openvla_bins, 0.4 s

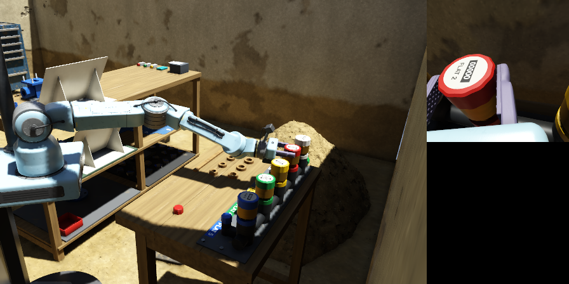R 268 43 1208, 97 16 -20, -25 36 -90, 66. Base. Camera 674, 3 -91 -41

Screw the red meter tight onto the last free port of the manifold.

128 112 118 128 128 128 233 128 128 128
